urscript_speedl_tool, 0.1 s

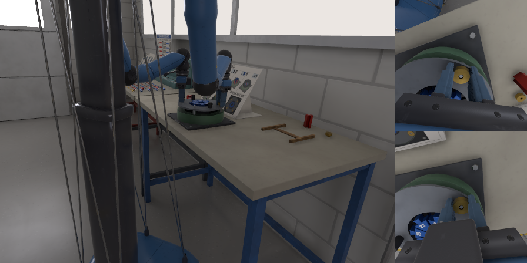R 130 300 1260, 0 100 0, 46 0 -89, 27. L -73 301 1324, 0 100 0, 3 0 100, 29. Base. Camera 402, 1 34 94, 100 -4 0

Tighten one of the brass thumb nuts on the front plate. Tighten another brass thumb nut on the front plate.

speedl(in_tool([0.001, 0.004, 0.000, 0.00, 0.00, 1.08]), a=5) # right
rq_move(207) # right
speedl(in_tool([0.000, 0.000, 0.000, -0.02, 0.02, 1.09]), a=5) # left
rq_move(206) # left
set_base([0.000, 0.000, 0.00])
